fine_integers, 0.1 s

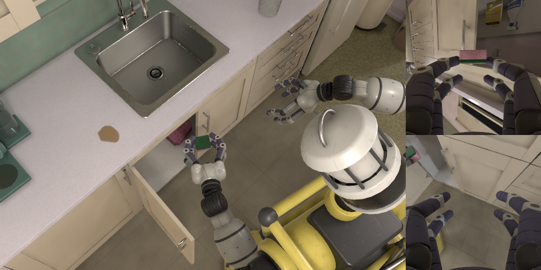R 641 -345 582, 54 41 -74, 61 -79 1, 125, tips 29 -75 235, 29 75 235, -29 75 235, -29 -75 234. L 665 73 557, 88 -41 -25, 41 91 -5, 67, tips 29 46 235, 29 -47 235, -29 -45 234, -29 44 234. Camera 18 532 2141, 38 -27 -89, -54 -84 2
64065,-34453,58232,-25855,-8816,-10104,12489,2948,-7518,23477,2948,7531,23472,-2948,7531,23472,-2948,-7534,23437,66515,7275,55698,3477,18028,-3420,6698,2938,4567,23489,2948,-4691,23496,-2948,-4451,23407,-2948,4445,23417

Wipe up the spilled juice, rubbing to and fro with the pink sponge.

64044,-34552,59035,-25846,-8807,-10127,12499,2948,-7575,23477,2948,7490,23439,-2948,7490,23440,-2948,-7560,23438,66516,7272,56501,3476,18012,-3423,5183,2938,4290,23407,2948,-4353,23429,-2948,-4383,23387,-2948,4456,23413
